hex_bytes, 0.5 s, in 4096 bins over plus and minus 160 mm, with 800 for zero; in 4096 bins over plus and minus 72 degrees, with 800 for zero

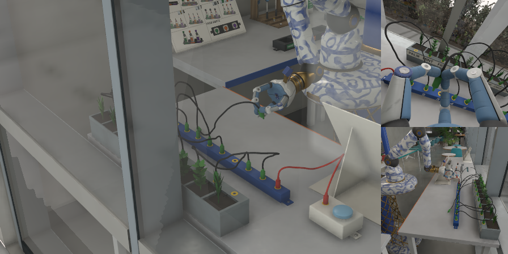R 154 809 1611, -75 19 -63, -61 14 78, 3, tips 0 -17 132, 3 0 131, -7 5 132. Base. Camera 1013, -2 47 88, 100 5 0

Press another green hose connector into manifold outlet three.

8359E2AD979C8106B8FFF800800800800800800800800800800800800
